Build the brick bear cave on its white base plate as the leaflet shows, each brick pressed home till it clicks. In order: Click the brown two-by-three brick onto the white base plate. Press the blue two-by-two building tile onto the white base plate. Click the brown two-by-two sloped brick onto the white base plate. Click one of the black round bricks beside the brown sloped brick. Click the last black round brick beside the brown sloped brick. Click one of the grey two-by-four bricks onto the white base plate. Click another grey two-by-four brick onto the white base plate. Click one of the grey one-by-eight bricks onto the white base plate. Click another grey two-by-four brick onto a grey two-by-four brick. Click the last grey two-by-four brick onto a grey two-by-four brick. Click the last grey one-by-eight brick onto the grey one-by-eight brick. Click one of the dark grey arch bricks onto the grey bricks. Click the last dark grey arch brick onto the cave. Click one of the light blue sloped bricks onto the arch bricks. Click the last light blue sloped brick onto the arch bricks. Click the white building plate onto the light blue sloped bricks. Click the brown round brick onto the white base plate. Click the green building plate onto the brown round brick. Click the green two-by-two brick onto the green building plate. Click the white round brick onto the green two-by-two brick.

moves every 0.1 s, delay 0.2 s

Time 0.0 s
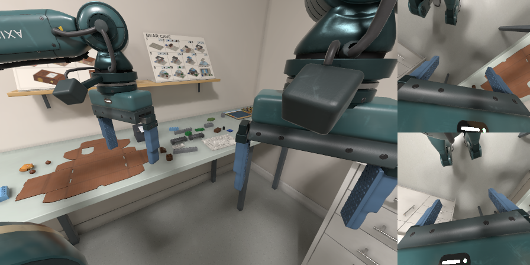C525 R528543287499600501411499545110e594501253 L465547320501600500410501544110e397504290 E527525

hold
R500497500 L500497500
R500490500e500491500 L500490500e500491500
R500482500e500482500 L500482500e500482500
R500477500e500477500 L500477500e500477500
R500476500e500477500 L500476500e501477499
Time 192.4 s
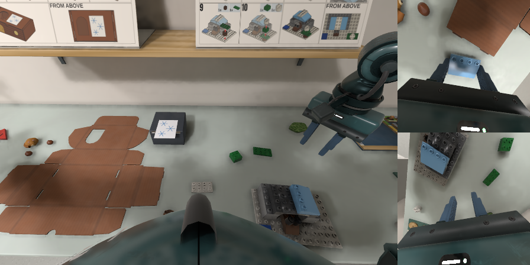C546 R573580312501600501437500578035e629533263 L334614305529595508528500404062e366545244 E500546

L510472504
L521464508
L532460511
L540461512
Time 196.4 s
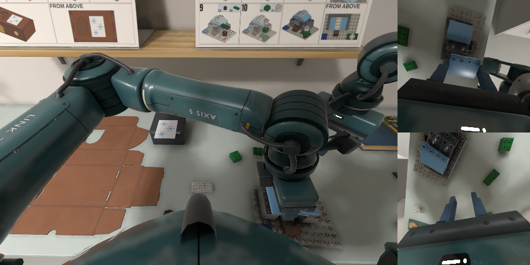C546 R573580312501600501437500578035e629533263 L546587283528596497492499400062e460538311 E500546

L504503508
hold
L500500501
hold
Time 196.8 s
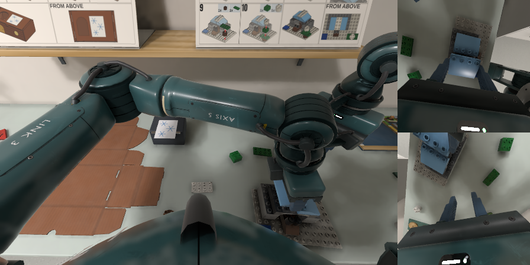C546 R573580312501600501437500578035e629533263 L552590288529596497491500400062e464540310 E500546

hold
L501502500
L501505499500500501500
L501508499
L500510500
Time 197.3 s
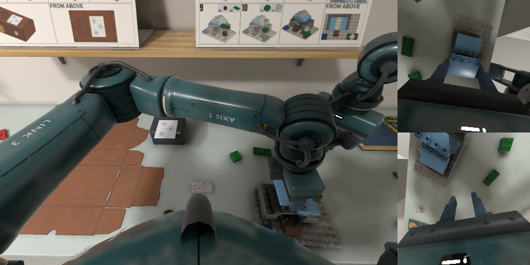C546 R573580312501600501437500578035e629533263 L553591288529596498492500400062e464540310 E500546

L500511500
L500511500
L501510499
L501508500
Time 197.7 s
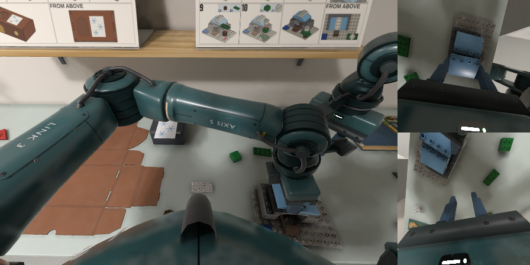C546 R573580312501600501437500578035e629533263 L553595288528596497492500400062e465542309 E500546

L501505500
L500503500
L500502500
hold
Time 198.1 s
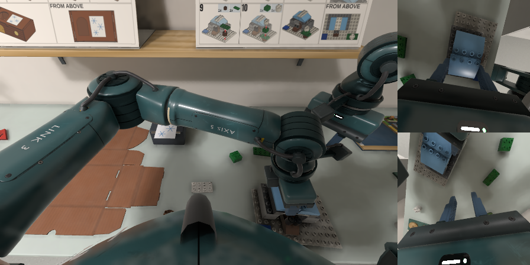C546 R573580313501600501437500578035e629533263 L553598288528596497492500400062e465543309 E500546

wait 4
L500501500
L501501499
L501501498501501500500
hold
hold
L500502500
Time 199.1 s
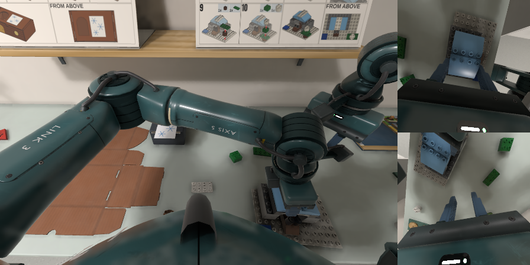C546 R573580312501600501437500578035e629533263 L553598287528596498491500400062e465543309 E500546

L500505500
L500508500
L500511500
L500514500500500501500
L500516500
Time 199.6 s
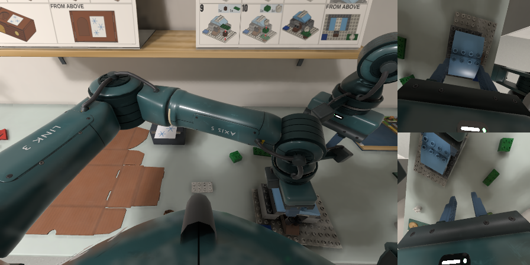C546 R573580313501600501437500578035e630533263 L554598287529596498491500400062e466544309 E500546

hold
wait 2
L500516500
L500518500
L500519500
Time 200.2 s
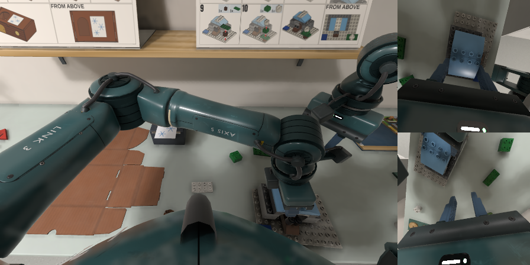C546 R573580313501600501437500578035e630533264 L554599287529596498491501400062e466544310 E500546

L500519500
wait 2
L500512500
L500507500500500502510
L500506500500500502508
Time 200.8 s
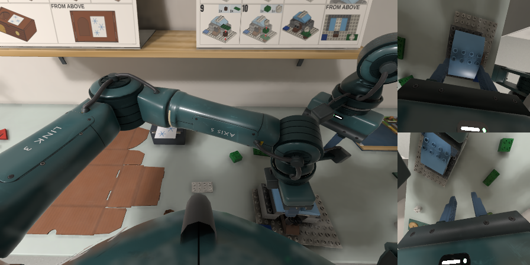C546 R573580313501600501437500578035e630533264 L554599288529596498491500400062e466544310 E500546

L501501500
hold
L500497500
L500491500
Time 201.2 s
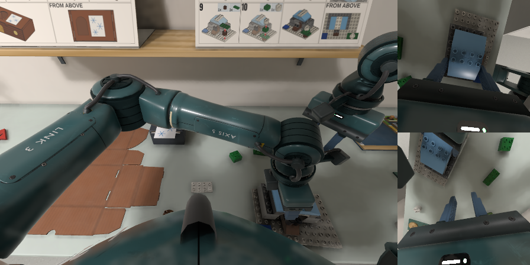C546 R573580313501600501437500578035e629533263 L553600287528596498491500400070e466545309 E500546

L498482501
L486473503501503501500
L471470506502506503500
L454475509503508504500
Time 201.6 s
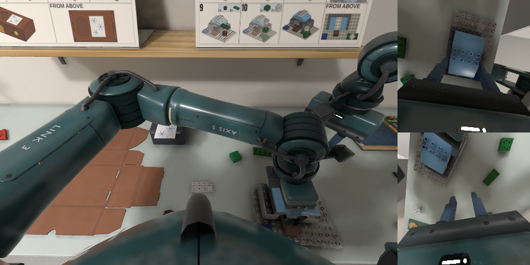C546 R573580313501600501437500578035e629533263 L553596287528596498491500400070e465543309 E500546

L443484512503509505500
L438490513502509505500
R499500500500500500540 L436493513502508505500
R496500499498497500540 L436495512502508504500
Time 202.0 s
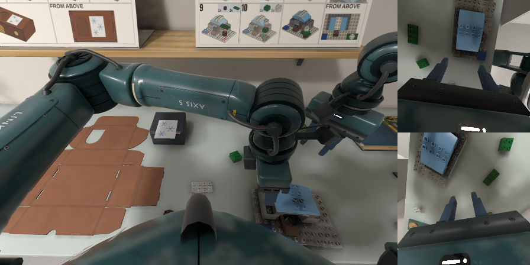C546 R573580312501600501437500578035e629533263 L535586291523597499480503402070e451536312 E500546

R489501497495493500537 L436495512501507504500
R477501495490488500500 L436496513501507504500
R465502493487483501500 L435497513501507505500
R454503492485481503500 L435498513501506504500
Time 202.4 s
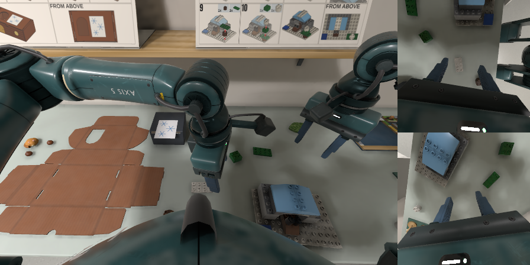C546 R571580312501600498434502575058e628532266 L508583296517598499469505405070e425535310 E500546

R448505490485481504500 L436498513501506504500
R445506490486482504500 L436499513501507504500
R445508491487484505500 L436499513501507505500e450503460
R446510491487485506500 L435499513501507505500e456502457
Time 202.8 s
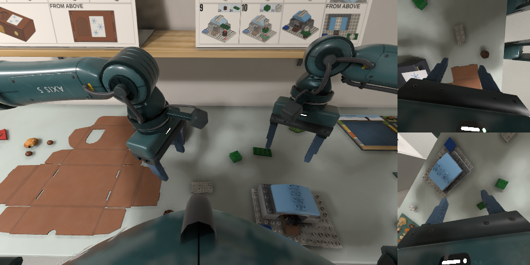C546 R553582308501597477416513553077e617530283 L481581301512599500460505408070e400536299 E500546

R446512491487485506500 L436499513501507505500e462502456
R447515491487485507500 L437500512501508505500e469502457
R449518491487485508500 L440500512501509505500
R453523492487485510500 L449499511501508505500
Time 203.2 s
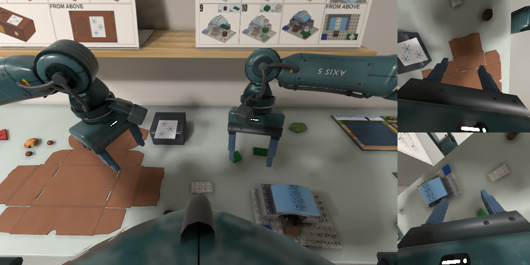C546 R529586305502591459405515529077e598533301 L454581307506600500450503413070e381537281 E500546

R458528493487485510500 L458500508500507504500
R470530495489489508500 L472500506500505503500
R482529497493493506500e479520504 L483500504500503502500
R492523498e490513501 L493500501
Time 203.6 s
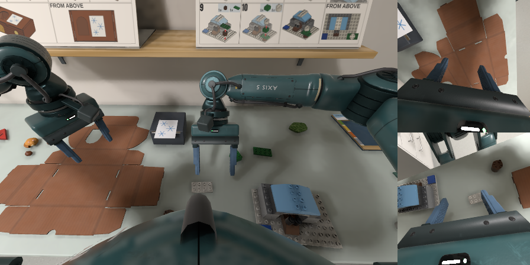C546 R508595301502581442400505504077e579544310 L432580311501600500440501420070e372539266 E500546

R497514499e496508500 L498500500
R499506500e499502500
R500502501
R501500501500500500500
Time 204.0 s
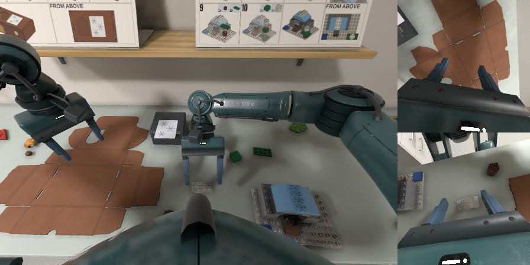C546 R503605300502577437400500498077e573551311 L427580312499600500438500422070e371539264 E500546

hold
R500500500
hold
hold
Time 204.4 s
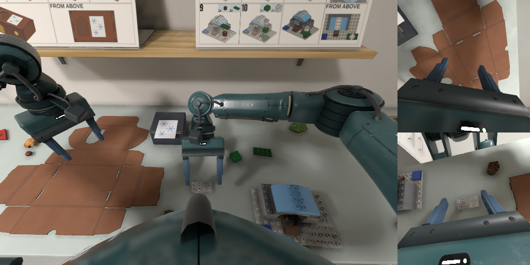C546 R503606300502578437400500498077e573551311 L427580312499600500438500421070e371539264 E500546

hold
hold
hold
R501500499
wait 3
R499504501
R498508502
R498512502500501500500
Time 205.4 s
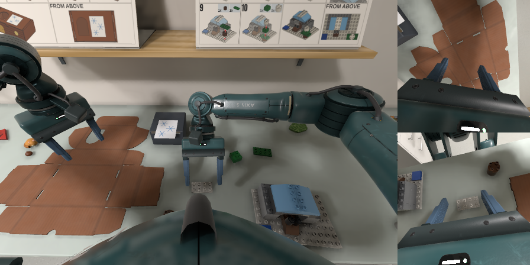C546 R503606300502578437400500498077e573551311 L427580312499600500438500421070e371539264 E500546

R498515502
R499516502
R500514501
R500509500
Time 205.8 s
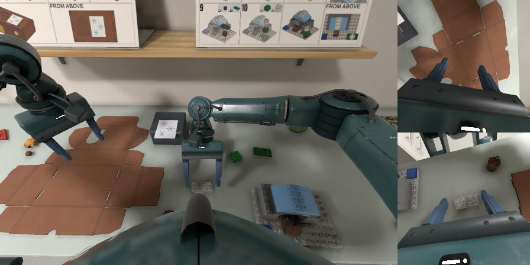C546 R503610301501578437400500499077e572554311 L427580312499600500438500421070e371539264 E500546

R500505500
hold
R500501500
hold
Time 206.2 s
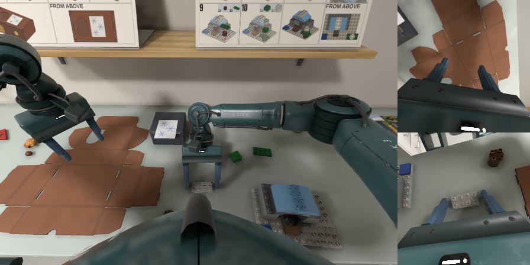C546 R503615301501578437400500499077e571556310 L427580312499600500438500421070e371539264 E500546

hold
R500500500500500501460
R500500500500500501460
R500500500500500500460
R500500500500500500460
R500500500500500500490
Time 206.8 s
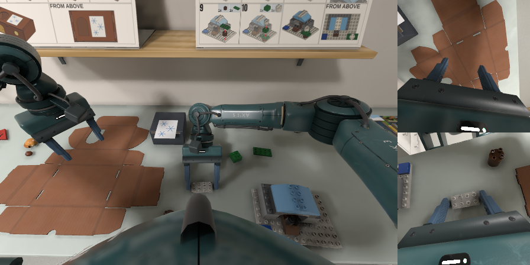C546 R503615301500578437400499499068e571556310 L427580312499600500438500421070e371539264 E500546

R500500500500500500490
R500500500500500500490
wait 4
R500493500
R501485500501502499500
R505475499504508498500
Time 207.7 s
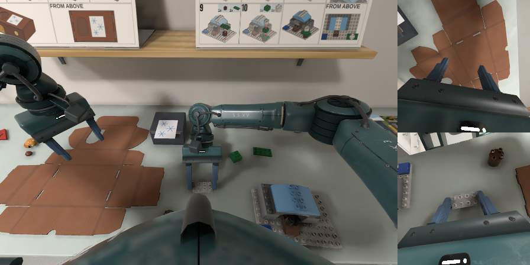C546 R503615301501578437400500499062e571556310 L427580312499600500438500421070e371539264 E500546

R511470497506515496500
R517471495508521496500
R521475494508524496500
R525479494508526496500e548477481
